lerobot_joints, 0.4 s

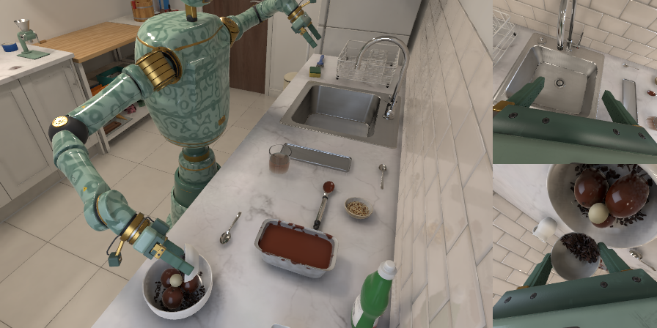R joints 131 112 -131 83 -70 44 63, 401 -659 113, 82 10 -56, -50 58 -64, 84. L joints 65 91 -31 136 -133 97 21, 417 381 330, 71 6 -70, 8 -100 0, 110. Torso joints 384. Base. Camera 687 -973 716, -31 72 -62, 91 40 0
{"right_j1.pos": 130.7, "right_j2.pos": 112.4, "right_j3.pos": -131.3, "right_j4.pos": 83.0, "right_j5.pos": -69.8, "right_j6.pos": 43.6, "right_j7.pos": 63.1, "right_grip.pos": 76, "left_j1.pos": 65.2, "left_j2.pos": 90.6, "left_j3.pos": -31.2, "left_j4.pos": 135.9, "left_j5.pos": -133.3, "left_j6.pos": 96.9, "left_j7.pos": 21.1, "left_grip.pos": 100, "t1.pos": 384.0, "forward.pos": 0.0, "left.pos": 0.0, "turn_left.pos": 0.0}

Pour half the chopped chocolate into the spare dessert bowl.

{"right_j1.pos": 133.2, "right_j2.pos": 112.3, "right_j3.pos": -133.9, "right_j4.pos": 82.2, "right_j5.pos": -66.4, "right_j6.pos": 42.9, "right_j7.pos": 61.0, "right_grip.pos": 72, "left_j1.pos": 65.1, "left_j2.pos": 90.7, "left_j3.pos": -31.3, "left_j4.pos": 135.8, "left_j5.pos": -133.2, "left_j6.pos": 96.7, "left_j7.pos": 21.1, "left_grip.pos": 100, "t1.pos": 384.1, "forward.pos": 0.0, "left.pos": 0.0, "turn_left.pos": 0.0}
